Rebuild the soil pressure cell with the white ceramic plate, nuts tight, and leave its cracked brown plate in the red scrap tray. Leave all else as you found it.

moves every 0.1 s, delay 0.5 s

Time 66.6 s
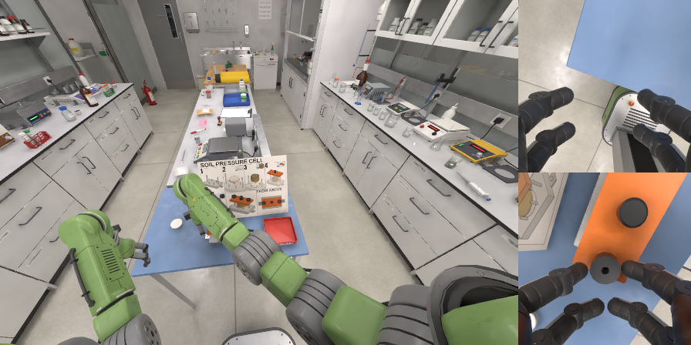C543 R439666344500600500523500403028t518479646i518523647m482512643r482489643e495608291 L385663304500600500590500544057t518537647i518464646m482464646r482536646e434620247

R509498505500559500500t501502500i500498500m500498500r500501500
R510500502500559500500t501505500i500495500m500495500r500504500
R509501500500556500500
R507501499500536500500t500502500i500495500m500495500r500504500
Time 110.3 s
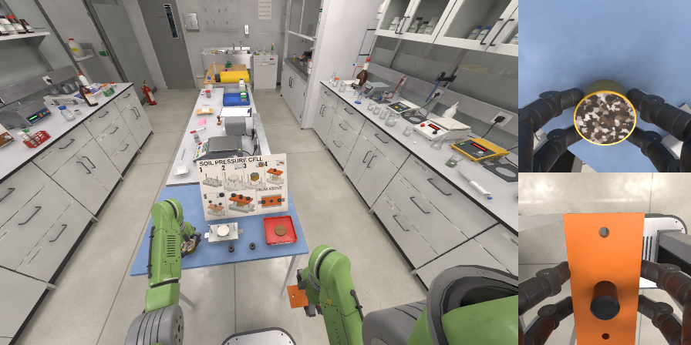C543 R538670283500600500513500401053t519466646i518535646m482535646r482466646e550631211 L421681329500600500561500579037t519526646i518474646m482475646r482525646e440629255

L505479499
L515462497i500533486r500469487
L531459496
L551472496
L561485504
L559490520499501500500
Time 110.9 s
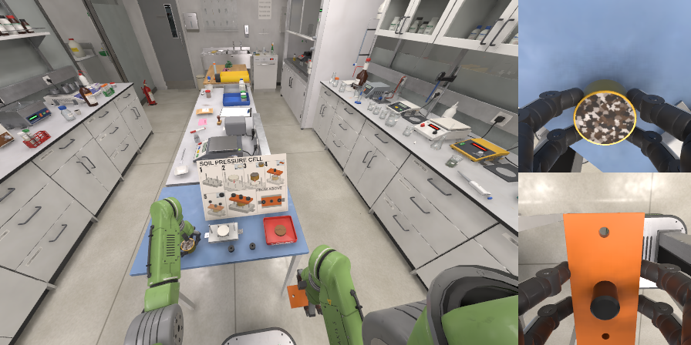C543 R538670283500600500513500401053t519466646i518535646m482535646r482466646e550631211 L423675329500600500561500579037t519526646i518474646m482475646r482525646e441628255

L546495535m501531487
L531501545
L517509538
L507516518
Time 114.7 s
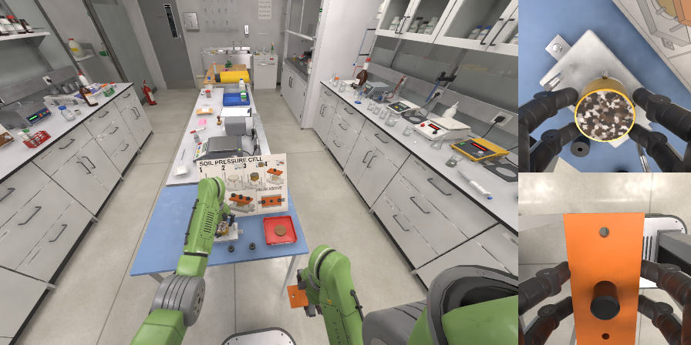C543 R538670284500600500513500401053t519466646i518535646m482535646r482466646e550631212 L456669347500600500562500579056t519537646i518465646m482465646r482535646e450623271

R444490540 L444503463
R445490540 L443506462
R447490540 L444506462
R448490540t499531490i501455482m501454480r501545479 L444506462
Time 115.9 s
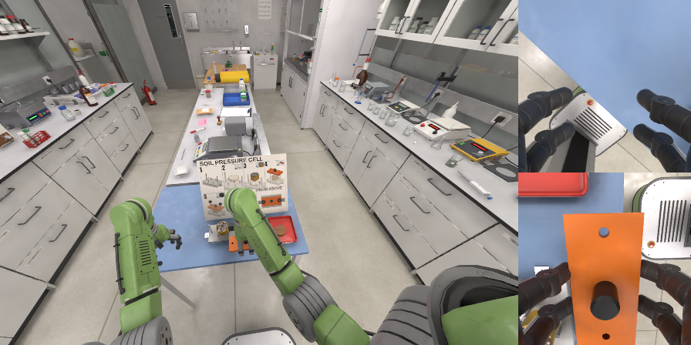C543 R478662329501600498513498401053t518466646i518535646m482535646r482466646e520624275 L403664312501600501562499579057t518536646i518463646m482464646r482536646e438621246

R497505503
R502503499
hold
hold
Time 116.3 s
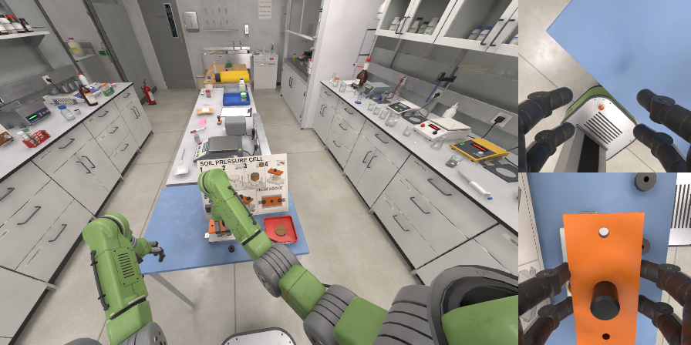C543 R457661345502600498513498401053t518466646i518535646m482535646r482466646e506617289 L395670305501600500562500579057t518536646i518463646m482464646r482536646e439623244

R501499500
L501499500
hold
R502498499 L502498499
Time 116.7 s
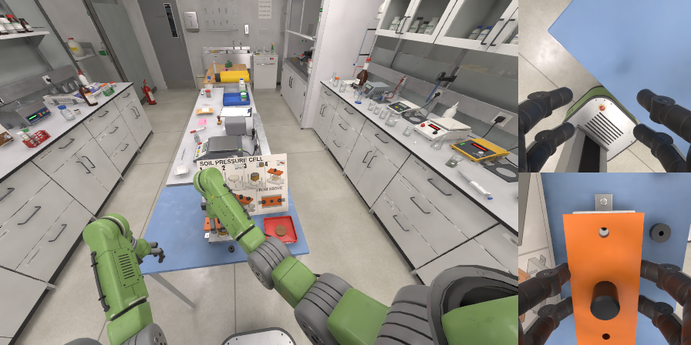C543 R456663346500600500513500401053t518466646i518535646m482535646r482466646e505618290 L394670305500600500562500579057t518536646i518463646m482464646r482536646e438623244

R503498500 L503498498
hold
hold
hold
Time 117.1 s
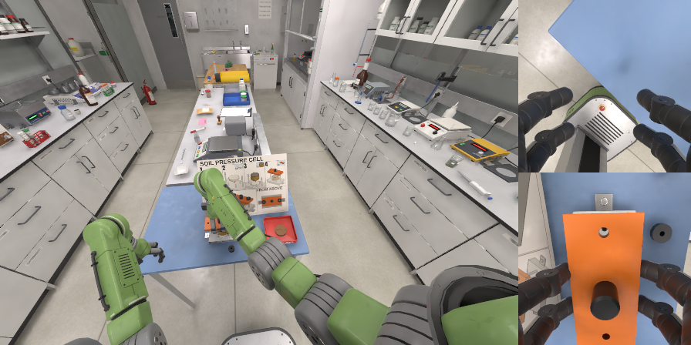C543 R456663346500600500513500401053t518466646i518535646m482535646r482466646e505618289 L394670306500600500562500579057t518536646i518463646m482464646r482536646e438623244

hold
R501500498
R501501498
R501503498
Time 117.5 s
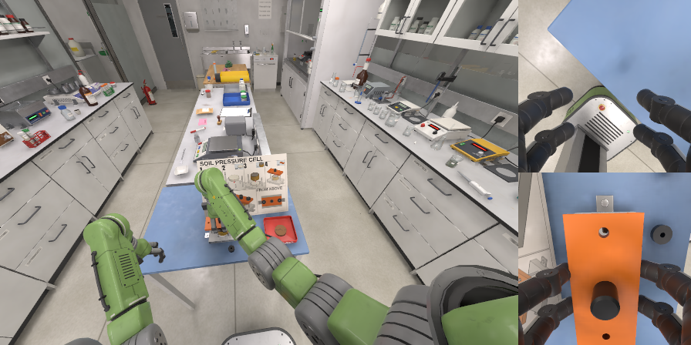C543 R456663346500600500513500401053t518466646i518535646m482535646r482466646e505618290 L395669305500600500562500579057t518536646i518463646m482464646r482536646e438623244

R501503499
R501504499
R501504499
R501505499
R502504499
R502504499501500500500
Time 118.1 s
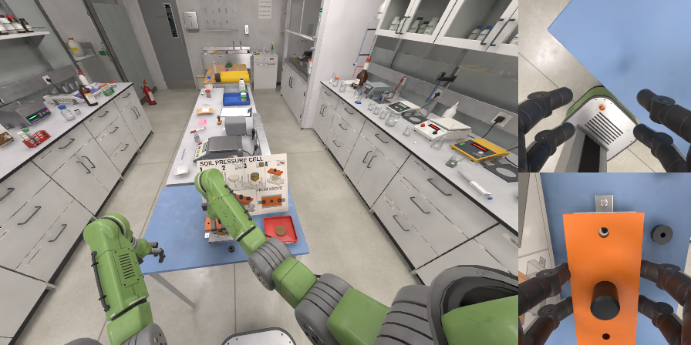C543 R456664346500600500513500401053t518466646i518535646m482535646r482466646e506619289 L395669305500600500562500579057t518536646i518463646m482464646r482536646e438623244

R501504499
R501505499
R501505499
R501504499
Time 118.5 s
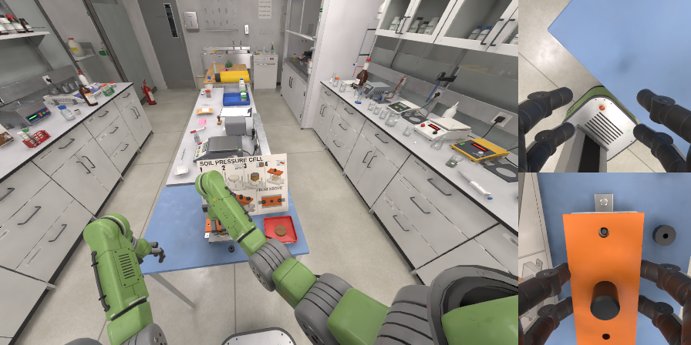C543 R456667346500600500513500401053t518466646i518535646m482535646r482466646e506620289 L395669305500600500562500579057t518536646i518463646m482464646r482536646e438623244

R501502499
hold
hold
hold
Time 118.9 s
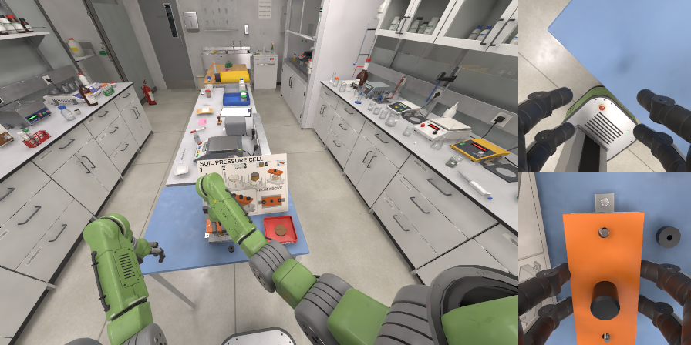C543 R456669346500600500513500401053t518466646i518535646m482535646r482466646e506621289 L395669305500600500562500579057t518536646i518463646m482464646r482536646e438623244

hold
Rt500516496i500475494m500475493r500525493
Rt500500501i500499500m500499500r500501500
Rt500499500i500501500m500501500r500499500
Rt500499500i500501500m500501500r500499500
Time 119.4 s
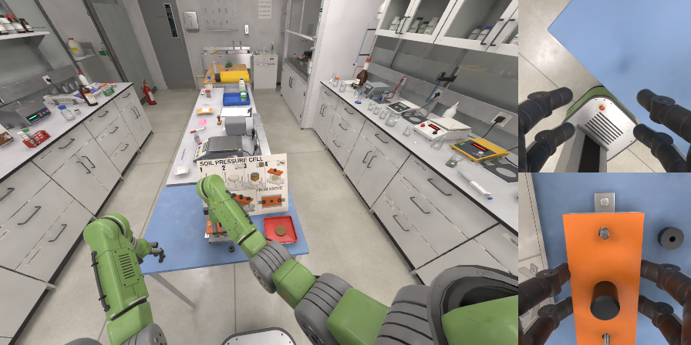C543 R456670346500600500513500401057t518464646i518537646m482537646r482464646e506621289 L395669305500600500562500579057t518536646i518463646m482464646r482536646e438623244

R501499499t500499499i500501500m500501500r500499500
R501495499t500498500i500502500m500502500r500499500
R501479499t500492500i500508500m500508500r500492500
R502464498500497500500t500499500i500501500m500501500r500498500
R506468489500480500500t500502500i500498500r500501500 L501499499
R511481479500462500500t501503500i500497500
R514492473499451499500t501505500i500495500m500495500r500505500
R515498471499446499500t500507500i500493500m500493500r500507500
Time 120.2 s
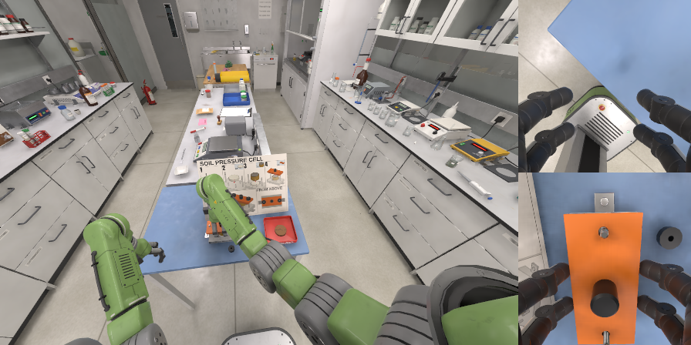C543 R456666346500600501513501401064t518460646i518540646m482540646r482461646e506620289 L395669305500600500562500579057t518536646i518463646m482464646r482536646e438623244

R516502470499445499500t500511500i500488500m500488500r500512500
R516507470500445499500t500505500i500491499m500491499r500509499
R514520472500447499500t500521494i500468490m500468490r500532490
R513532475499454499500t500502501i500498501m500498501r500502501e518510478 Le500501501
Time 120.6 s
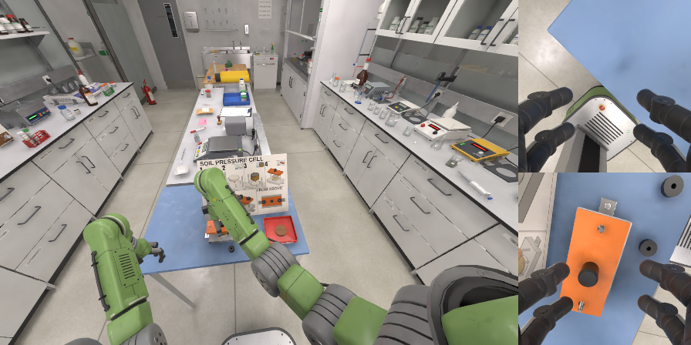C543 R460657339499600501557501418060t519462646i518539646m482539646r482462646e509618284 L395669305500600500562500579057t518536646i518463646m482464646r482536646e438623244

R508534485499472500500t500510498i500486497m500486497r500514497
R504530494499489500500t500493503i500512504m500512504r500487504
R502518498r500491502
R501505499t500493502
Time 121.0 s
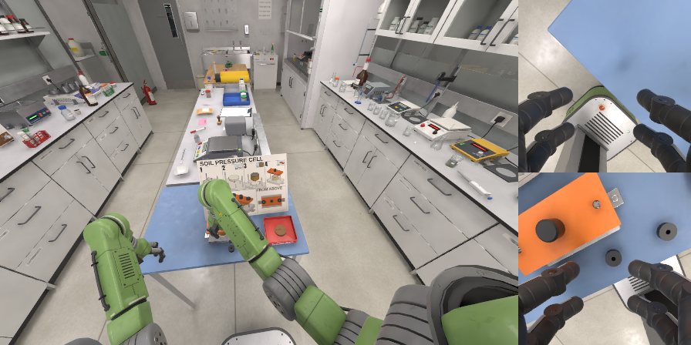C543 R466661327500600501599500486031t519475645i518522644m482522644r482478644e517621273 L395669306500600500562500579057t518536646i518463646m482464646r482536646e438623244

hold
hold
R501508499
R501517499501500501500
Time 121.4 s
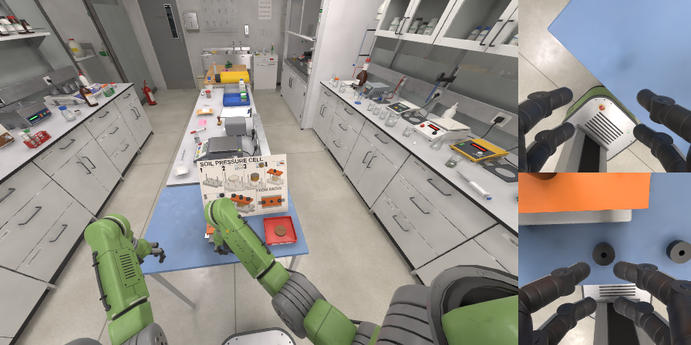C543 R468674323500600500599500512032t519475646i518523646m482524646r482476646e520626269 L395670306500600500562500579057t518536646i518463646m482464646r482536646e438624244

R501521499
R501520499t500503500i500498500m500498500r500502500
R501514499t500509500i500492500m500492500r500508500
R501506498t500507500i500495500m500495500r500505500
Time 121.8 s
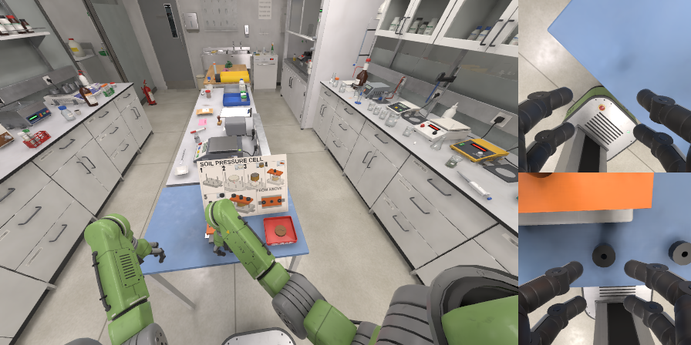C543 R468677323500600500599500511036t519473647i518526646m482526646r482474646e521627269 L395670306500600500562500579057t518536646i518463646m482464646r482536646e438624244

R501502499t500513496i500481494m500481494r500519494
R501500499t500529485i500459477m500460477r500541477
Rt500542471i500445454m500448456r500552456
Rt500543467i500444449m500458461r500542460
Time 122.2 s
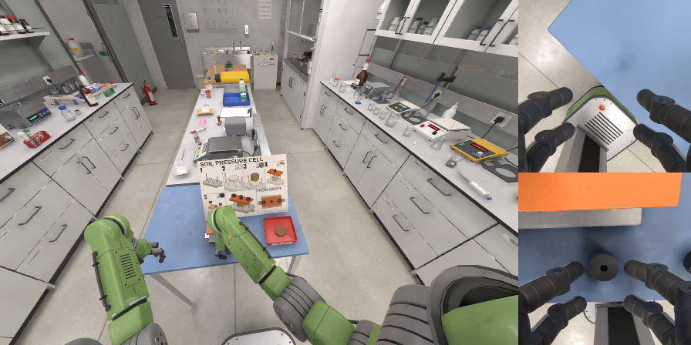C543 R468684323500600500599500511030t519477647i518524647m482524646r482476646e522630268 L395670306500600500562500579057t518536646i518463646m482464646r482536646e438624244

Rt500544467i500443448m500458462r500542461
Rt500543469r500542462
Rt500542470
R501495499
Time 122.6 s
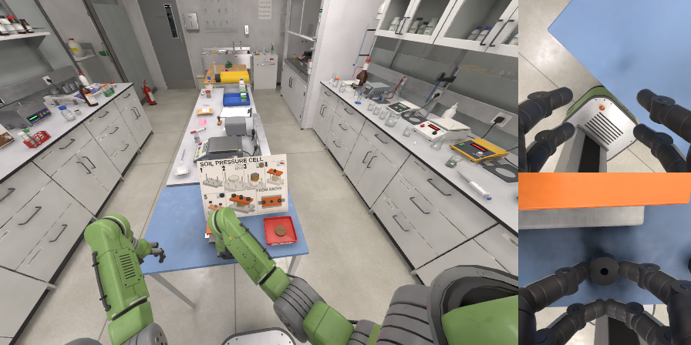C543 R468685323499600500599500511019t519483645i518518645m482505639r482496640e522630268 L395670306500600500562500579057t518536646i518463646m482464646r482536646e438624244

R499489499
R491477497500499500500
R482465498500497500500
R472460506500494500500
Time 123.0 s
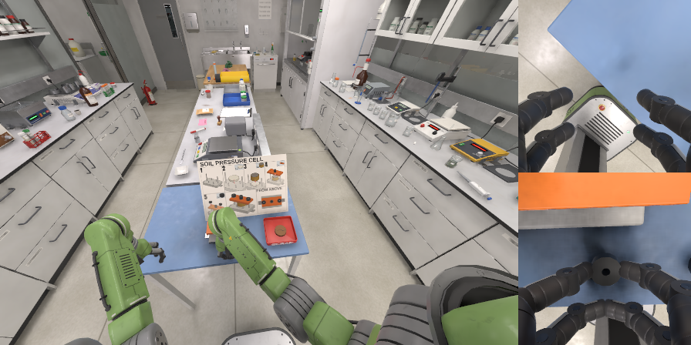C543 R468684323499600500599500511018t519484644i518519645m482504640r482496640e522630268 L395670306500600500562500579057t518536646i518463646m482464646r482536646e438624244

R466462517500492500500
R465467529500491500500
R469473536500490500500
R477484533500492500500
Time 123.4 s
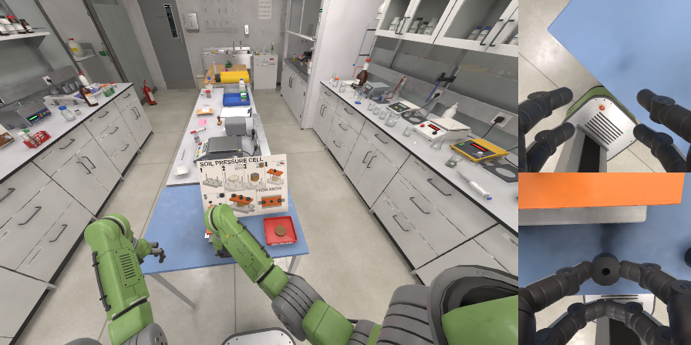C543 R463675322499600501599501513018t519484644i518519645m482504640r482496640e518626269 L394670306500600500562500579057t518536646i518463646m482464646r482536646e438624244

R486496523500495501500
R494502511501497501500
R499504503
hold
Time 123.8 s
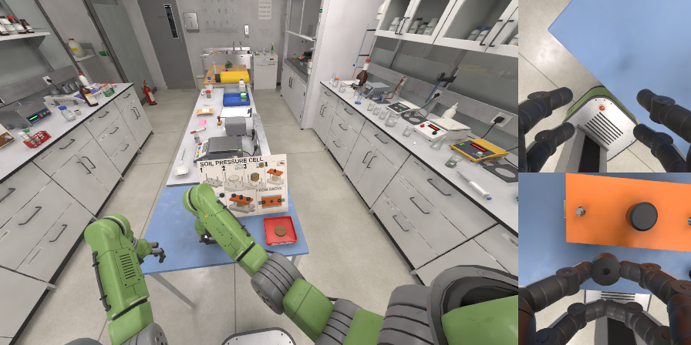C543 R449661334500600500596500527018t519484644i518519645m482504640r482496640e504613282 L395670306500600500562500579057t518536646i518463646m482464646r482536646e438624244

hold
hold
hold
hold
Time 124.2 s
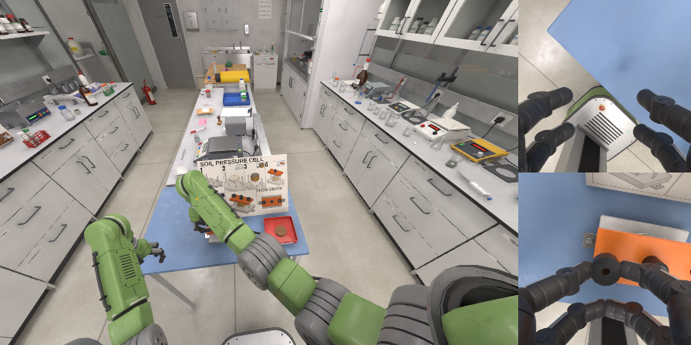C543 R444661340500600500595500532018t519484644i518519645m482504640r482496640e500608287 L395670305500600500562500579057t518536646i518463646m482464646r482536646e439624244

R502500499
R502501498
R502502498t499541471i501442447r500542461
R501503499
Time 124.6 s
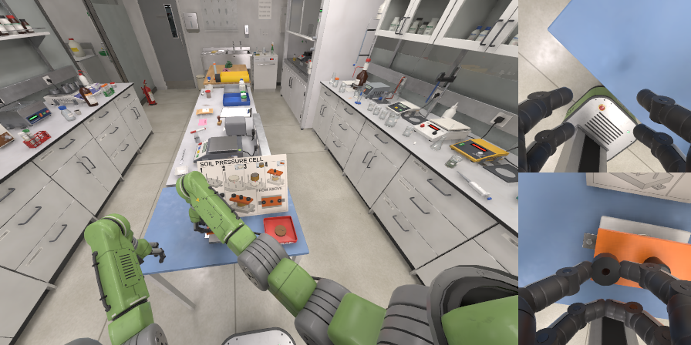C543 R444661340500600500595500532018t519484644i518519645m482504640r482496640e500608287 L395670306500600500562500579057t518536646i518463646m482464646r482536646e438624244

R501504499
R501504499
R501505499
R501504499
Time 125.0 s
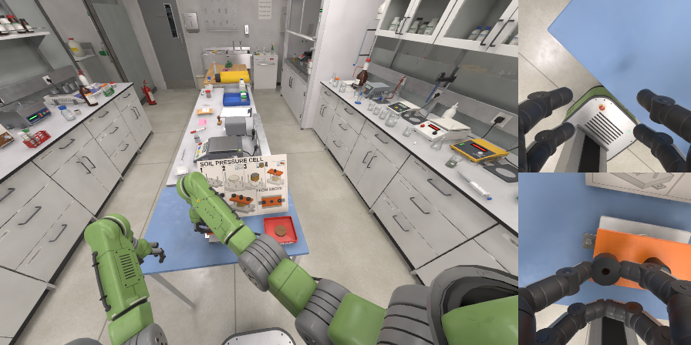C543 R444662340500600500595500532018t519484644i518519645m482504640r482496640e500609287 L395670306500600500562500579057t518536646i518463646m482464646r482536646e438624244

R501504499
hold
hold
hold
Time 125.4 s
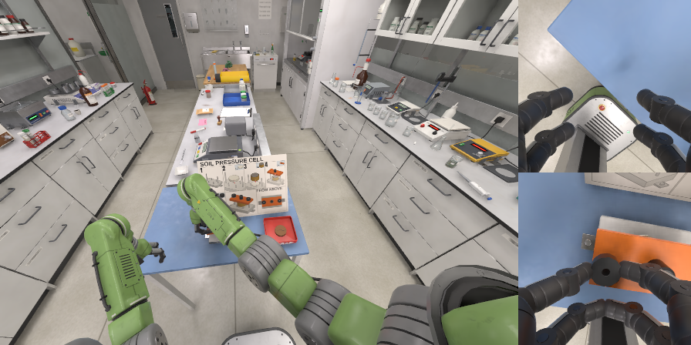C543 R444664340500600500595500532018t518484644i518519645m482504640r482496640e500610287 L395670306500600500562500579057t518536646i518463646m482464646r482536646e438624244

R497501499500524501500
R494501499500548501500
R492501501500558500500
R493501503499559500500
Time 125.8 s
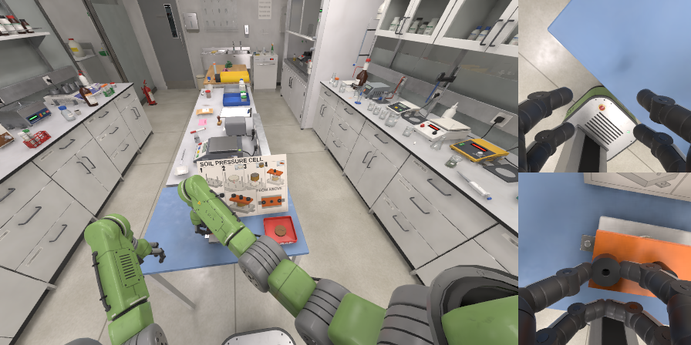C543 R444665340500600501595500532018t518484644i518519645m482504640r482496640e500610287 L395670306500600500562500579057t518536646i518463646m482464646r482536646e438624244

R494500505500559501500
R495500506500559501500
R497499507500559501500
R499499508501559501500
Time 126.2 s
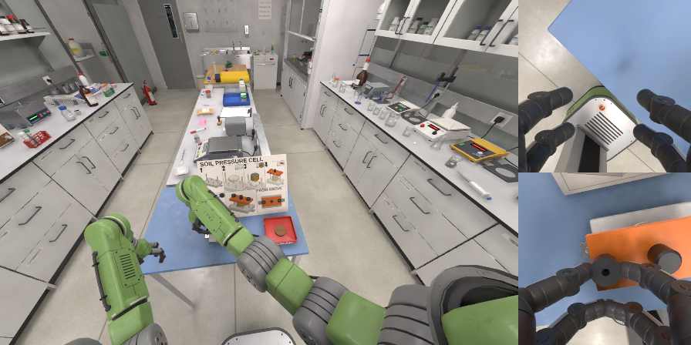C543 R442665341500600501597500476018t518484644i518519645m482504640r482496640e498611288 L395670306500600500562500579057t518536646i518463646m482464646r482536646e438624244

R501499508501558500500
R503499508501558500500
R505499507501559501500
R507498507501558501500
